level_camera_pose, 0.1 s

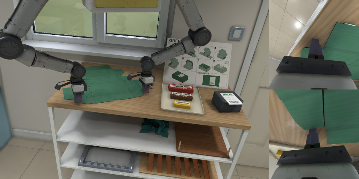R 106 646 1171, 5 100 -3, -35 4 94, 0. L -269 646 1030, -2 100 -5, -35 4 93, 0. Base. Camera 659, 3 48 88, 100 -6 0
R527661543505600497465504594000 L433661507498600495465504593000 B500500500

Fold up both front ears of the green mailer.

R524660540508598483466518592000 L433660506505598483465517592000
